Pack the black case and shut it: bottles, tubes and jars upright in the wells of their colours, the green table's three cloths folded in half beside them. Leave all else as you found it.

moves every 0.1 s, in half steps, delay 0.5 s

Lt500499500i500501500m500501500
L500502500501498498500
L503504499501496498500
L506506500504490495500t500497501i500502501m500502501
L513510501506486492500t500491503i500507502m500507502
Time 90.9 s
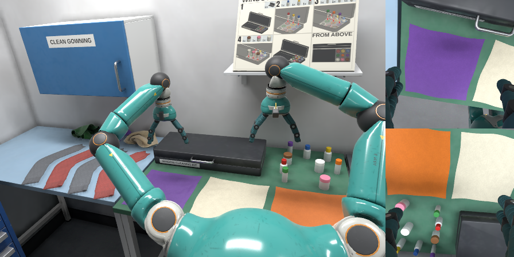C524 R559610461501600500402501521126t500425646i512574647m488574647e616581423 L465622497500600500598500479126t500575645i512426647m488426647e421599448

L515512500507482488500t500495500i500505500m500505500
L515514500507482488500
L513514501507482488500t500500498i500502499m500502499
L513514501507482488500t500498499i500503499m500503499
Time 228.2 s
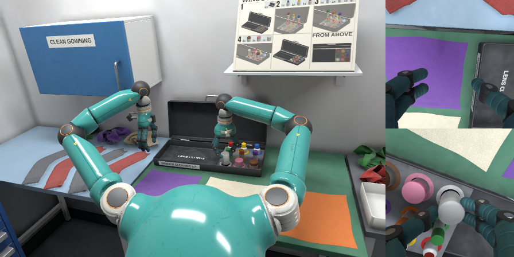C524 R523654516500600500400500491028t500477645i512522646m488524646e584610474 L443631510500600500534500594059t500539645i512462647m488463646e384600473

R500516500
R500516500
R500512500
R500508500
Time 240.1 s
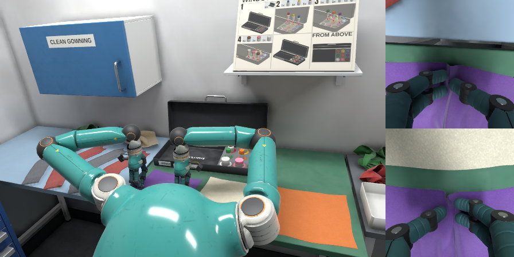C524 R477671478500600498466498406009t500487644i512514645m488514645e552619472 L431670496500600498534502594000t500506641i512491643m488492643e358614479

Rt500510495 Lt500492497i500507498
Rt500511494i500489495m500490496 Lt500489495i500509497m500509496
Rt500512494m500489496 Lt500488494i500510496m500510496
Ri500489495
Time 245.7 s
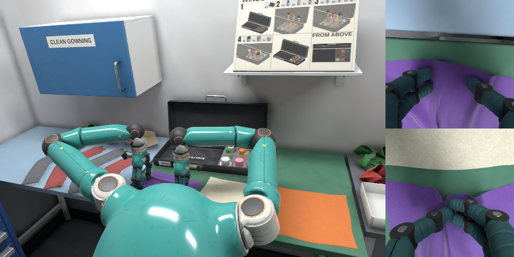C524 R477671478500600498466498406000t500496642i512507645m488507644e552619472 L434669498499600497534503594046t500532645i512468647m488469647e361614483

Lt500493499i500506499m500506499
Lt500490498i500508498m500508498
L499506497t500488497i500508498m500508498
Lt500489498i500507499m500507499
Lt500494499i500504500m500504500
Lt500498501
Lt500500501i500500501
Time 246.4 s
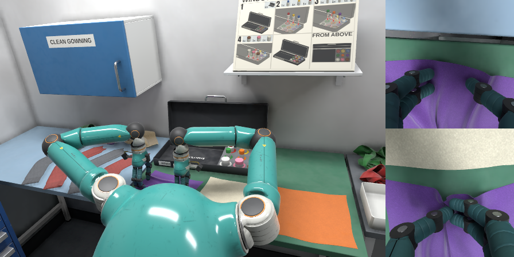C524 R477671478500600498466498406000t500496642i512507645m488507644e552619472 L434670499500600497534503594040t500530645i512472646m488473646e361614483

Lt500501501m500500501
Lt500501501
Lt500500501
Lt500499500i500501500m500502500
hold
Lm500501500
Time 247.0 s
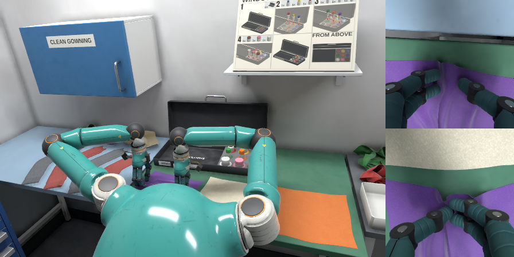C524 R477671478500600498466498406000t500496642i512507645m488507644e552619472 L434670499499600497534503594022t500519644i512480646m488480646e361614483

Lt500501501
Li500499500m500499500
Li500499501
Lt500502501m500498501
Lt500501501m500500501
L500504500497500501500t500497500i500503500m500503500
L500506500495500502500t500492498i500507498m500507498
Lt500485495i500512496m500512496
Lt500485494i500511496m500511496
Lt500487495i500510497m500511497
Lt500494499i500507499m500507499
Lt500496500i500505499m500505499
Li500505499
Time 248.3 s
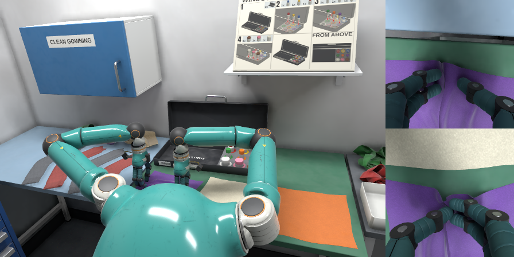C524 R477671478500600498466498406000t500496642i512507645m488507644e552619472 L434670499499600496534504594018t500518644i512482646m488483646e362614483

Li500506499m500506499
Lt500495499
Lt500493497i500508497m500508497
Lt500489495i500511496m500511496
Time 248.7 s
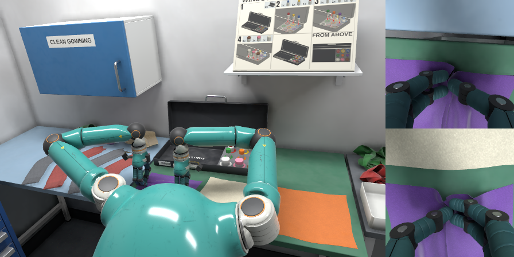C524 R477671478500600498466498406000t500496642i512507645m488507644e552619472 L434670498498600495534506594000t500506640i512490643m488491644e362614484

Lt500488494
Li500512495m500512495
Lt500487494
Li500513495
hold
Lt500487493m500513494
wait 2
R501494503 L500498500
R502484505 L498488499503500499500
R502468505503500499500 L497470497505500498500i500512495
R502454505 L497454492507500499500i500512495m500508497
R503448503 L497446492505500498500t500490495
R503446503502500501500e498466490 L498446495503500499500
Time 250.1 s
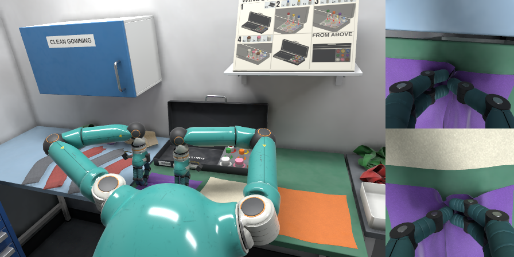C524 R477671478500600498466498406000t500496642i512507645m488507644e552619472 L434670498498600494534506594000t500505642i512491645m488492645e362614484

R503446503e498464488 L501448498503500499500i500512494m500508496
R503446503 L503448499t500490495i500513494
R504448502 L504448502m500509496e511482505
R506448502 L505448504
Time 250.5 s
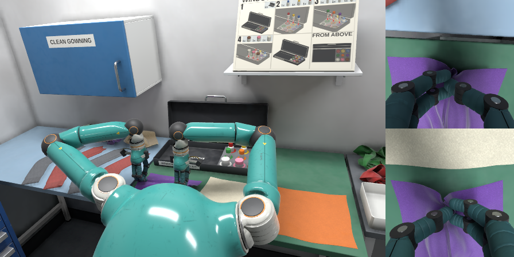C524 R478664479500600499466499406000t500496642i512507645m488506644e552615471 L433664497499600498534502594000t500501640i512494645m488498643e361613482

R509450508501500498500 L509450510502500501500
R513454514503500499500 L513454516t500489495
R520462524505500498500 L520462526504500500500i500514493
R525468532505500498500e511472483 L525468532507500499500t500489494m500510495
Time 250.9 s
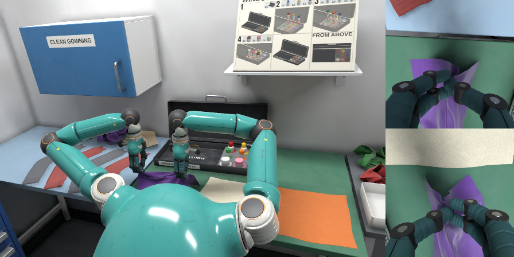C524 R478651480500600500466500406000t500496642i512507645m488506644e552607469 L433650496501600500534500594000t500500641i512494645m488498643e362610482

R528474536507500499500t500513493e514464478 L528474536508500497500
R528478536508500497500e511476483 L528478536506500496500t500490494i500509496m500511495
R524482532506500496500 L524482532505500498500
R514490519 L515490521504500500500
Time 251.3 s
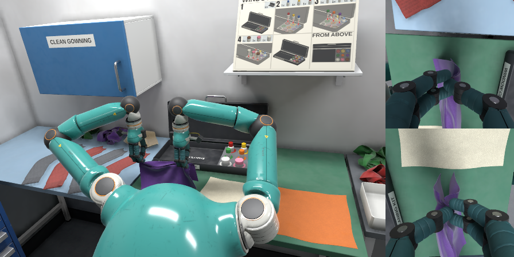C524 R480641482500600501466501406000t500496642i512507645m488506644e551603467 L435640499500600501534499594000t500500641i512494646m488498644e365607484

R506498507 Lt500489494i500510495
R502500501502500501500
Lt500491495i500508496m500510495
Lt500497498i500503499m500505498
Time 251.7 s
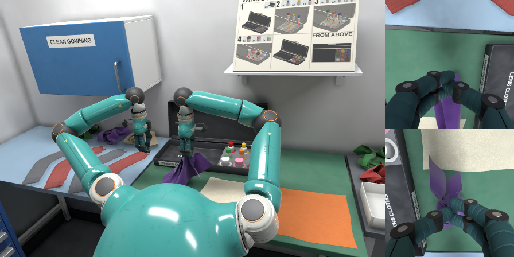C524 R486635489502600506466506406000t500496642i512507645m488506644e554598463 L441634506502600505534494594000t500499641i512499644m488498644e371604489

R500500500 L500500500t500503501i500498501m500500501
Lt500506503i500495502m500497502
Lt500506502
hold
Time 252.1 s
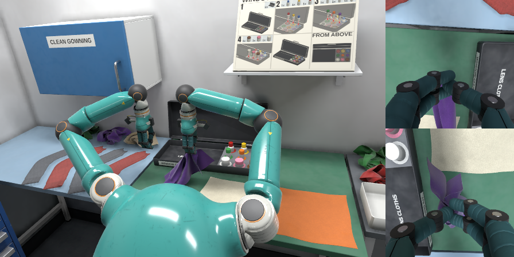C524 R488634492503600508466508406000t500496642i512507645m488506644e555597463 L443633509502600507534492594000t500499641i512499644m488498644e373603490

hold
Li500496501
hold
Lt500505501
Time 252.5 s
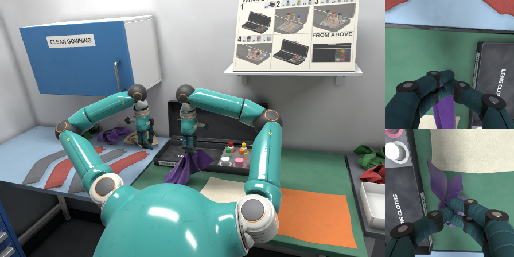C524 R488634492503600508466508406000t500496642i512507645m488506644e555597463 L443633509503600507534492594000t500501642i512498645m488496646e373603490

hold
Lt500502501
Lt500493497i500506497m500505497
Lt500485493i500512494m500511494
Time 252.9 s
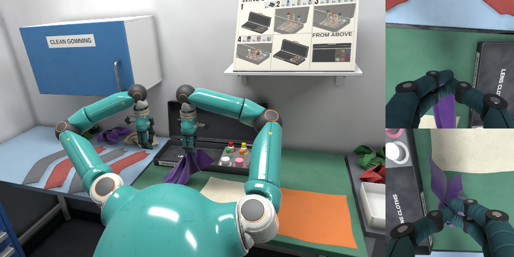C524 R488634492503600508466508406000t500496642i512507645m488506644e555597463 L443633509503600507534492594000t500502642i512497645m488496646e373603490

Lt500487494i500511495m500510495
L500502500t500494498i500505499m500505498
L502504501t500497499i500503499m500503499
L502506501t500503500i500498500m500498500
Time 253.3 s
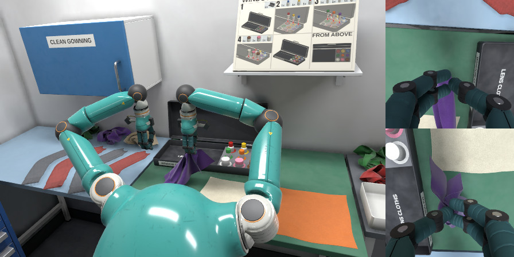C524 R488634492503600508466508406000t500496642i512507645m488506644e555597463 L443633509503600507534492594000t500507643i512493646m488495646e373603490

L502508501497500501500t500511502i500491501m500491501
L502510501t500514503i500489502m500489502
L503510499t500512503i500489502m500489502
L503508499t500508501i500492501m500492501
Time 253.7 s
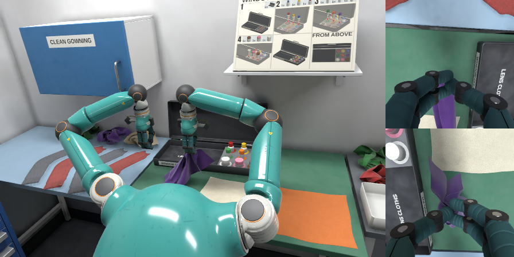C524 R488634492503600508466508406000t500496642i512507645m488506644e555597463 L443633509503600507534492594000t500502642i512496645m488497645e373603490

L502508501497500501500t500506500i500493500m500493500
L502508501
L503508499t500505500i500495500m500495500
L503508499
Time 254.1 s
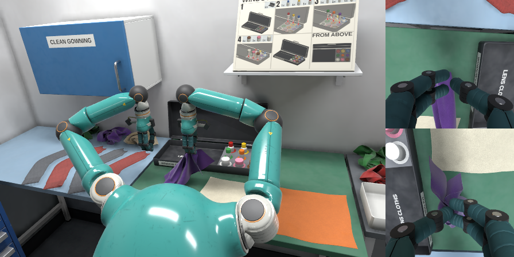C524 R488634492503600508466508406000t500496642i512507645m488506644e555597463 L443635509502600506534494594004t500512644i512490646m488490646e374603491

L502508501498500499500t500504501i500495500m500495500
L502508501
L502508501497500501500t500505500i500495499m500495499
L503508499i500497500
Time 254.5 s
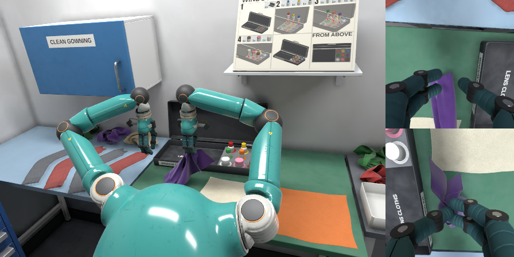C524 R488634492503600508466508406000t500496642i512507645m488506644e555597463 L444637509501600505534495594023t500521645i512480647m488480647e374604491

L504508500t500505500i500495500m500495500
L504510502
L502510501497500501500t500505500i500494500m500495500
L502508501i500496500m500496500
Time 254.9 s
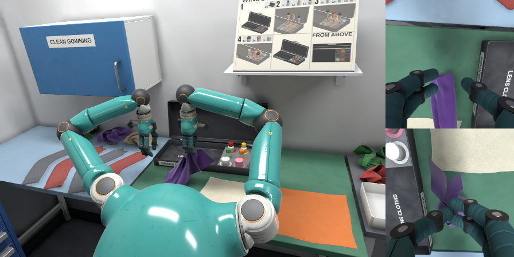C524 R488634492503600508466508406000t500496642i512507645m488506644e555597463 L444638509502600504534496594032t500525646i512476647m488476647e374604491

L503508499t500506500i500495500m500494500
L503508499t500504500i500496500m500496500
L502508501t500505500i500494500m500494500
L502508501497498501500i500496500m500496500
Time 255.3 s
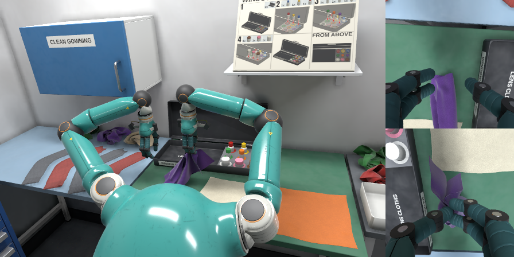C524 R488634492503600508466508406000t500496642i512507645m488506644e555597463 L445640509501600503534497594041t500530646i512471647m488471647e375605492

L502508501t500505500i500495500m500495500
L502508501t500504500i500496500m500496500
L503508499t500505500i500495500m500496500
L503508499498500499500t500503500i500497500m500497500
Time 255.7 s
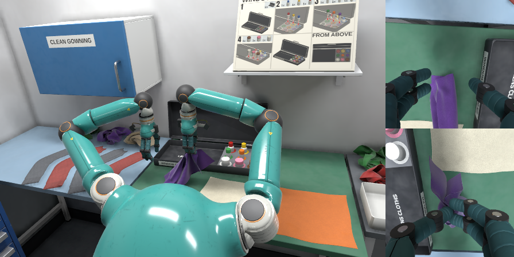C524 R488634492503600508466508406000t500496642i512507645m488506644e555597463 L445642509501600502534498594052t500536646i512466647m488466647e375605492

L502506501t500502500i500498500m500497500
Lt500501500
Li500499500m500499500
hold
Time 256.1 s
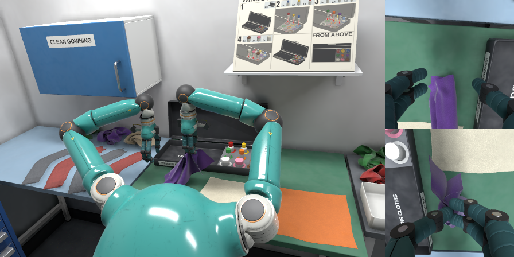C524 R488634492503600508466508406000t500496642i512507645m488506644e555597463 L446644509500600501533499594062t500541646i512461647m488461647e375606493

hold
R502504501 L503502499
R504510500 L507506499
R511518500 L513510499t500496500i500503500m500503500
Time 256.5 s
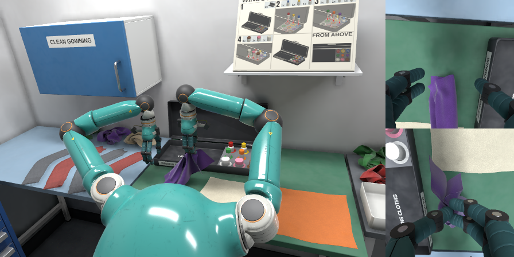C524 R488634492503600508466508406000t500496642i512507645m488506644e555597463 L446645509500600500533500594069t500544646i512458647m488457647e375606493

R513524499 L518512499t500497500
R515526500 L520512500t500494500i500505500m500505500
R515526500 L520514500t500497500i500503500m500503500
R515526500 L520514498t500496500i500503500m500503500
R515528500 L520514498t500491498i500507499m500507499
R515528500 L520514498t500498500i500501500m500501500
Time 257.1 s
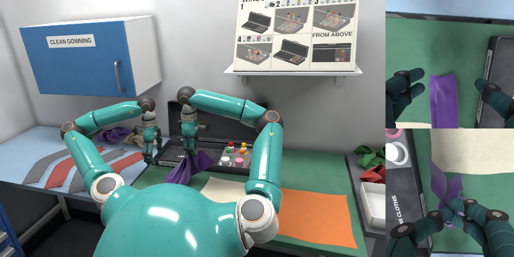C524 R489636492503600508466508406000t500496642i512507645m488506644e556599463 L448646509500600500533500594068t500543646i512458647m488458647e376606494

R515526500 L520512500t500495500i500505500m500505500
R516526498 L520512500t500502501i500500501m500501501e518494508
R513526499 L520512500t500500501m500500501
R511522500503500499500 L518510499t500501500i500501500m500501500
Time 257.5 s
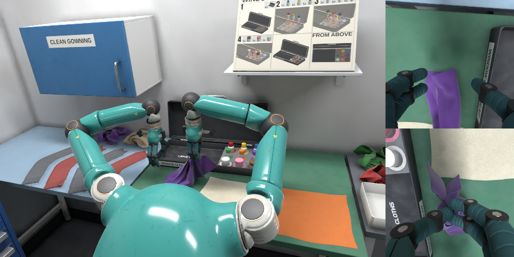C524 R493642492503600508466508406000t500496642i512507645m488506644e560602463 L452649509500600500533500594059t500538646i512462647m488462647e380606496

R509518499e511500494 L513510499
R507512499e511500494 L509506499
R504506500 L504504500
hold
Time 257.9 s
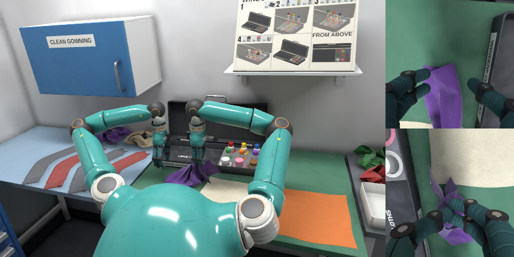C524 R496648492503600508466508406000t500496642i512507645m488506644e564606463 L457652509500600500533500594049t500533645i512466647m488466646e383606499

hold
hold
hold
L500500500500502500500
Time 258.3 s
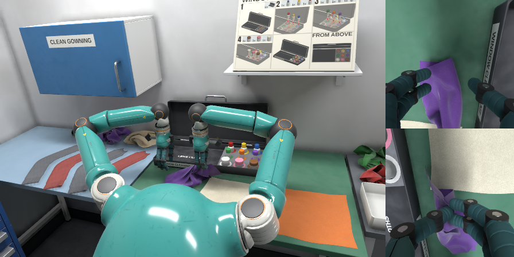C524 R498652492503600509466509406000t500496642i512507645m488506644e567607463 L460654508500600500533500594050t500534645i512467647m488467647e386606500

L499500497499506502500
L494502493499510502500
L490506487499518502500
L486510481497524501500
L484510480497528501500
L484510480497530501500
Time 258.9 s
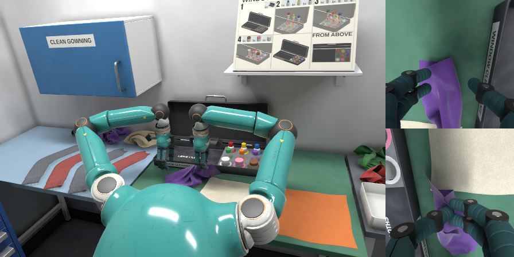C524 R499652492503600509466509406000t500496642i512507645m488506644e567607463 L460655508500600500534500594050t500534645i512467647m488467647e386606500

L484510480497530501500
L484510480499530502500
L484510480499530502500
L485510479497528501500e486500492
